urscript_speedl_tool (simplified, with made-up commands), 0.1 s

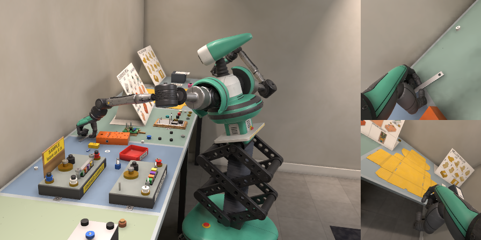R 285 501 2384, 0 100 0, -94 1 33, 16, tips 17 25 107, 17 68 108, 6 43 74, -10 40 66, -22 39 60. L -419 667 1606, -1 100 0, 94 1 -35, 2, tips 17 -33 106, 18 -58 108, 7 -43 74, -10 -41 66, -22 -39 60. Base. Camera 663, 2 33 95, 100 -5 0

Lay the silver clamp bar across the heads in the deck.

right: speedl(in_tool([0.000, 0.000, 0.000, 0.00, 0.00, 0.00]), a=5)
right: rq_move(213)
right: set_thumb([0.000, 0.000, 0.000])
right: set_index([0.000, 0.000, 0.000])
right: set_middle([0.000, 0.000, 0.000])
right: set_ring([0.000, 0.000, 0.000])
right: set_little([0.000, 0.000, 0.000])
left: speedl(in_tool([0.000, 0.000, 0.000, 0.00, 0.00, 0.00]), a=5)
left: rq_move(252)
left: set_thumb([0.010, -0.022, -0.018])
left: set_index([0.011, 0.019, -0.018])
left: set_middle([0.000, 0.000, 0.000])
left: set_ring([0.001, 0.004, -0.010])
left: set_little([-0.005, -0.008, -0.010])
set_base([0.000, 0.000, 0.00])
